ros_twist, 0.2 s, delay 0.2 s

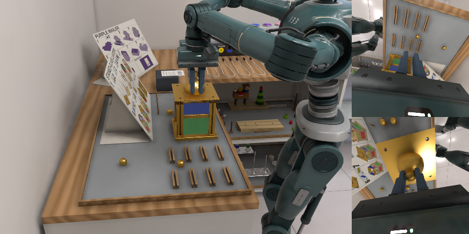R 434 95 244, 1 0 -100, -94 -34 0, 23. L 381 326 286, 0 0 -100, 94 34 0, 13. Base. Camera 206 1215 665, 23 -86 -46, -97 -25 -1

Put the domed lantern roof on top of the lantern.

right_twist: {linear: {x: 0.000, y: 0.001, z: -0.021}, angular: {x: 0.00, y: 0.00, z: 0.00}}
right_gripper: {position: 0.001}
left_twist: {linear: {x: 0.000, y: 0.000, z: 0.000}, angular: {x: 0.00, y: 0.00, z: 0.00}}
left_gripper: {position: 0.013}
cmd_vel: {linear: {x: 0.000, y: 0.000}, angular: {z: 0.00}}
